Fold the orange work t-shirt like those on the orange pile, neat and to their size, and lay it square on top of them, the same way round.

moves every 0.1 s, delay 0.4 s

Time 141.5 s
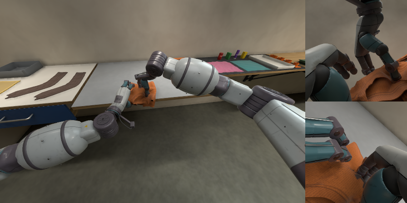C542 R487602385500600502452498588056t522524653i529598654m506602654e606569322 L469598372512558581491582443096t521500653i530384655m506384655e357588258 E492542

Rt499500500
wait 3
Rt500499500
Lt500499500i500501500m500501500
Rt500495501i500504501m500503501 L499501500t500498500m501500500
Rt500486501i500513501m500513501 L499502498501500500500t500493501i500504501m500502500
Rt500479500i500520500m500520500 L500502496t500498500i500503500
Rt500480499i500518499m500518499 L500502495502500500500t500497500i500504500m500505500
Rt500484499i500514498m500514499 L500502495503500499500t500497500m500505500
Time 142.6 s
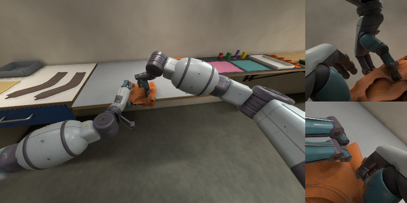C542 R487602385500600502453498588051t521523653i530595655m506595654e606569322 L469598372512557581491582443096t521500653i530384655m506384655e357588258 E492542

Rt500489499i500509499m500505500 L500502494503500499500t500496500i500503500m500505500
Rt500493499m500501500 L501502493503500499500t500496500i500504500m500505500
L501502492504500500500t500499500i500501500m500501500
Rt500503500i500498500 L500502493504500500500t500491500i500506500m500503499
Rt500510502i500493501m500498501 L500502493504500500500t500499500i500502500m500502500
